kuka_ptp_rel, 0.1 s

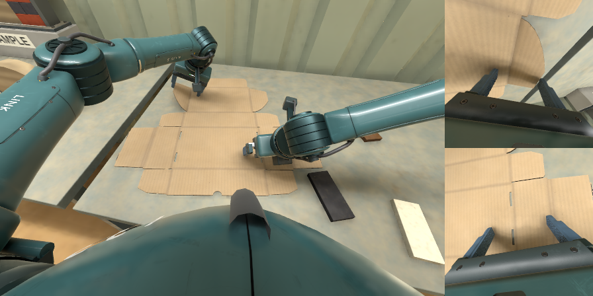R joints 107 31 -122 128 -128 62 -82, 423 -82 868, 52 12 -85, 22 -97 0, 110. L joints 90 12 -102 48 -113 83 43, 669 201 886, 30 42 -86, -11 91 40, 84. Torso joints 334. Base. Head 6 51. Camera 102 8 1257, 63 7 -78, 11 -99 0

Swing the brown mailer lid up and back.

R: PTP_REL {A1 0.01, A2 -0.04, A3 0.02, A4 0.09, A5 -0.05, A6 0.11, A7 0.11}
L: PTP_REL {A1 0.68, A2 2.44, A3 1.34, A4 2.43, A5 1.14, A6 -0.11, A7 0.20}
L: GRIP(94.8)
